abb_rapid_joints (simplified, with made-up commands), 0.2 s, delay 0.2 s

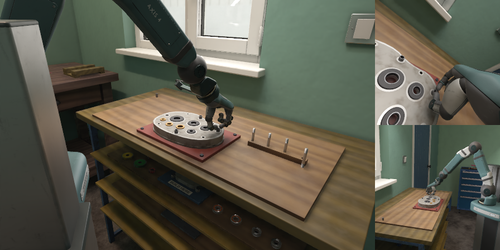R joints 73 18 121 4 0, 224 -487 56, 0 0 -100, 29 -96 0, 2, tips 18 34 106, 19 57 108, 7 45 62. Torso joints 552. Base. Camera -421 -224 385, 88 -22 -41, -24 -97 1
MoveAbsJ [73.1,17.7,121.3,4.1,-0.1], v10, fine, tool0;
g_MoveTo 1.7;
Set_thumb [17.8,34.3,105.5];
Set_index [18.5,57.2,107.5];
Set_middle [6.5,44.8,62.5];
Set_torso [551.5];
Set_base [0.0,0.0,0.0];

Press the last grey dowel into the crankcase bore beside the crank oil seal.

MoveAbsJ [72.9,15.7,120.6,6.7,0.0], v60, fine, tool0;
g_MoveTo 9.3;
Set_thumb [17.9,28.9,105.9];
Set_index [17.5,64.2,107.5];
Set_middle [6.5,43.9,68.5];
